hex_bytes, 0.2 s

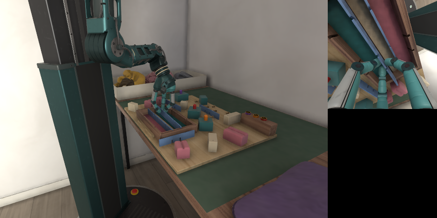R -12 310 762, -10 99 4, -83 -11 54, 11, tips 0 -13 153, 13 8 153, -12 7 153. Base. Camera 374, -1 37 93, 100 2 0

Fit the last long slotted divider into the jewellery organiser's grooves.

800800800800800800FFF8008258007E57F080081E7EE800800800800
